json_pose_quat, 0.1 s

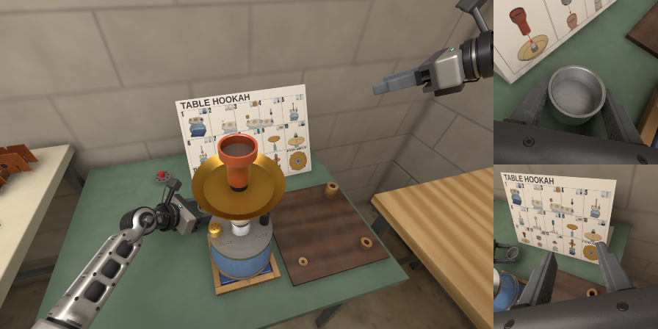R 571 -289 369, 58 58 -57, 71 -70 0, 46. L 517 118 16, 60 -58 -55, -70 -71 0, 58. Base. Head 0 43. Camera 123 0 561, 73 0 -68, 0 -100 0
{"right": {"position": [0.571, -0.289, 0.369], "rotation": [0.178, -0.818, -0.340, -0.428], "gripper": 0.046}, "left": {"position": [0.517, 0.118, 0.016], "rotation": [0.177, 0.816, -0.334, 0.438], "gripper": 0.058}, "base": [0.000, 0.000, 0.000], "head": [-0.001, 0.752]}

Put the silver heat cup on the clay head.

{"left": {"position": [0.520, 0.121, 0.019], "gripper": 0.048}, "head": [-0.003, 0.751]}
